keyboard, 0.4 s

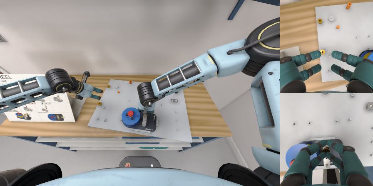R 39 482 267, 5 97 25, 98 0 -20, 0, tips 19 -6 131, 19 7 131, -19 5 130, -19 -7 130. L -264 437 336, 11 90 41, 97 0 -26, 21, tips 19 18 109, 19 -18 109, -19 -19 109, -19 19 109. Base. Head 0 52. Camera 582, 0 78 62, 100 0 0

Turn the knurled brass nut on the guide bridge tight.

R> d8 r1 s9 e49
